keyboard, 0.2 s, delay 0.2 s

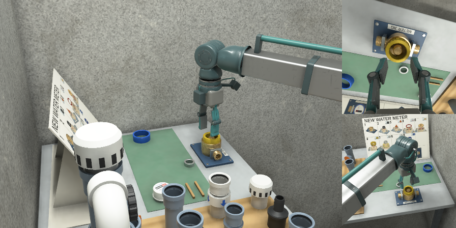R 106 498 983, 1 100 0, 53 0 -85, 45. Camera 594, -1 42 91, 100 1 0

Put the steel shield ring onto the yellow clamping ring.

> a8 f2 s6 q21
